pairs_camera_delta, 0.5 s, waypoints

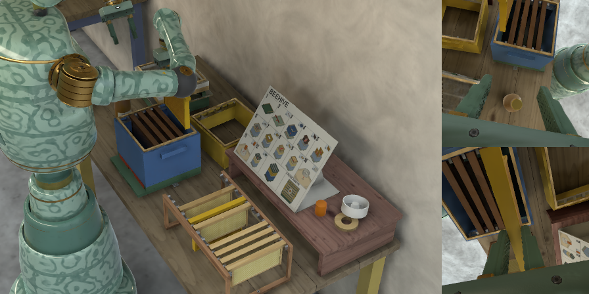R -153 -220 2338, 8 86 51, 88 -30 37, 17. L -335 -382 2473, 29 95 14, -86 33 -40, 62. Base. Camera 1664, 0 -77 -64

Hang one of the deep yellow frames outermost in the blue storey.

R: position x=-2 y=-5 z=+10 rotation rx=+0.4 ry=-2.4 rz=-1.9 grip=-17 | L: position x=+0 y=+0 z=-1 | base forward=+0 left=+0 turn_left=+0.0
